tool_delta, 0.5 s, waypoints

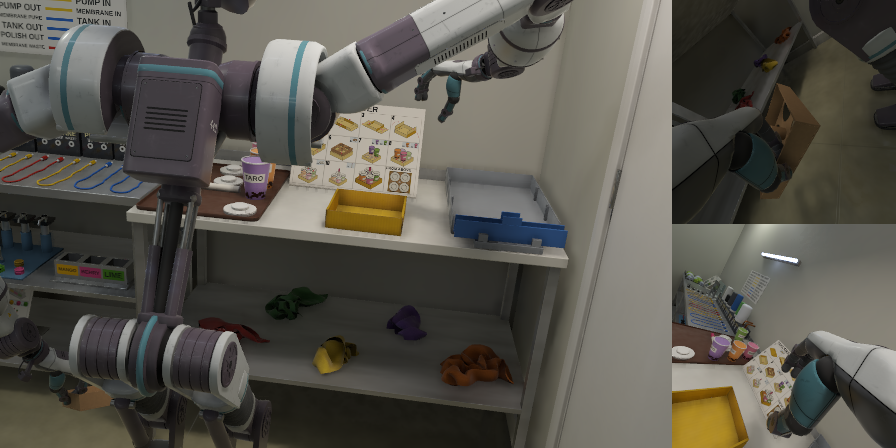R 277 301 1731, -27 90 34, -55 -43 71, 74, tips 21 11 153, 30 105 154, 6 105 155. L -624 1068 1420, -9 98 15, -83 0 -56, 0, tips 21 -48 152, 30 -64 154, 5 -65 154. Base. Camera 1452, 2 35 93, 100 -6 0

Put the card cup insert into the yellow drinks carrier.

R499513472501500500501t500500500i500500500m500500500 L498503466499501500500t507461480i499528485m501513493 B500500500
